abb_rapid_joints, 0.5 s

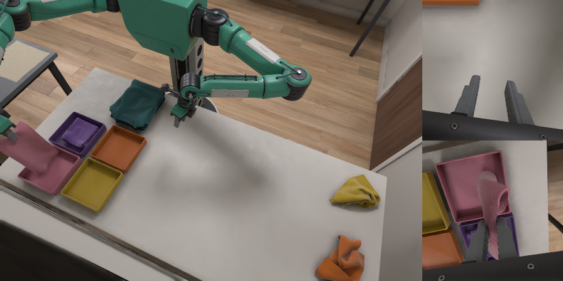R joints 106 20 -115 51 -68 86 -153, 783 -232 252, 0 -4 -100, -2 -100 4, 12. L joints 86 71 -86 135 86 -77 -34, 433 254 182, 15 -20 -97, -97 14 -18, 34. Torso joints 609. Base. Camera 937 576 1049, -47 -17 -86, -40 92 4
T_ROB_R: MoveAbsJ [106.2,20.4,-115.1,51.2,-68.3,85.9,-152.5], vmax, fine, tool0;
T_ROB_R: g_MoveTo 12.2;
T_ROB_L: MoveAbsJ [85.6,70.7,-85.7,135.4,86.1,-76.7,-34.1], vmax, fine, tool0;
T_ROB_L: g_MoveTo 34.2;
Set_torso [608.9];
Set_base [0.0,0.0,0.0];

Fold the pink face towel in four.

T_ROB_R: MoveAbsJ [105.2,15.3,-116.6,50.5,-70.8,86.1,-148.5], vmax, fine, tool0;
T_ROB_R: g_MoveTo 8.2;
Set_base [0.0,-0.1,0.0];
